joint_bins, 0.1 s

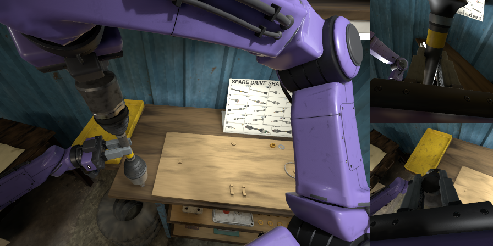R joints 132 20 105 101 -51 -125 -61, 436 10 587, 76 6 -64, 9 -100 1, 30. L joints 83 47 80 94 23 -61 -94, 492 9 290, -16 -99 1, 99 -16 0, 25. Torso joints 835. Base. Head -23 45. Camera 126 -32 714, 65 -28 -71, -40 -92 0

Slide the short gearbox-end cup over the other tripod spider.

122 126 129 123 120 130 121 53 128 128 128 128 128 128 128 39 128 128 128 128 128 128
